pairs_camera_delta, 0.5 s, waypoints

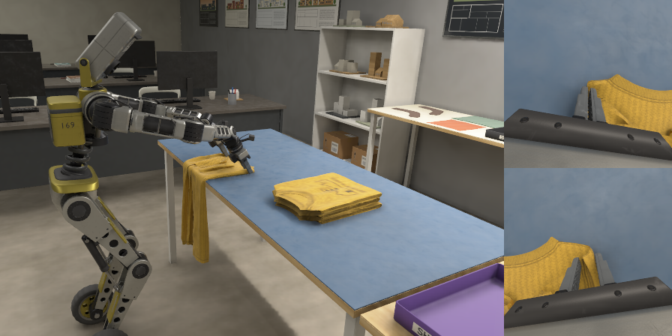R -18 7 1919, 42 75 51, 47 30 -83, 28. L -134 -72 2141, 43 75 50, 46 29 -84, 3. Base. Camera 646, 3 -95 -32

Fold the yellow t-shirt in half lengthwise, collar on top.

R: position x=+0 y=+3 z=+0 rotation rx=+0.0 ry=+0.0 rz=-0.1 grip=-8 | L: position x=+0 y=+3 z=+1 rotation rx=-0.1 ry=-0.1 rz=+0.2 grip=-2 | base forward=+0 left=+0 turn_left=+0.0
